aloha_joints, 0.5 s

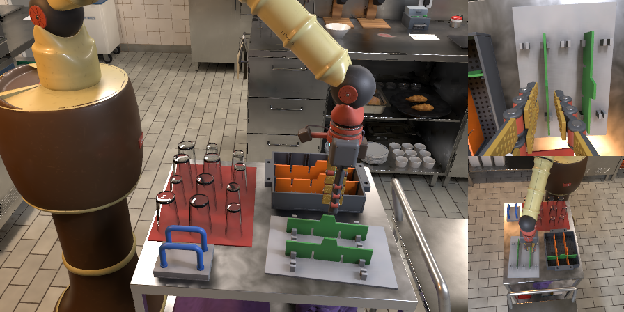R joints 28 51 21 56 0 52 -18, 702 -355 113, 0 0 -100, -17 -99 0, 22. Torso joints 415. Base. Camera 461 -1072 699, 2 84 -54, 100 -2 0
[0.487, 0.894, 0.361, 0.974, 0.001, 0.903, -0.318, 0.17, 0.415, 0.000, 0.000, 0.000]

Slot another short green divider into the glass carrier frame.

[0.490, 0.958, 0.370, 0.942, 0.002, 0.864, -0.329, 0.17, 0.415, 0.000, 0.000, 0.000]
